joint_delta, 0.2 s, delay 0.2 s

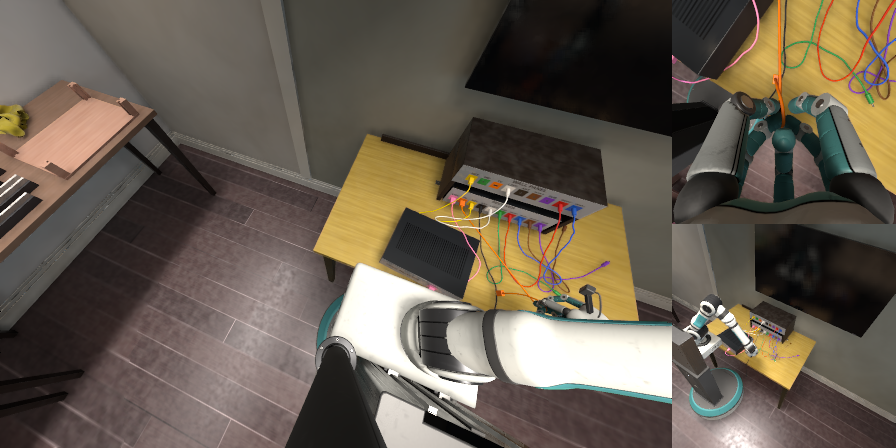R joints 74 25 125 37 45 7, 272 -346 928, 37 24 -90, -30 -88 -36, 16, tips 0 -22 147, 21 -7 147, 4 3 141, 12 -17 93, -2 -7 141. Torso joints 714. Base. Camera -3 207 1638, 39 16 -91, 37 -93 0

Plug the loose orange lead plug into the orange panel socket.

R495509490494504496499t500500500i499500500m494495495r500500501l504508495 B500500500
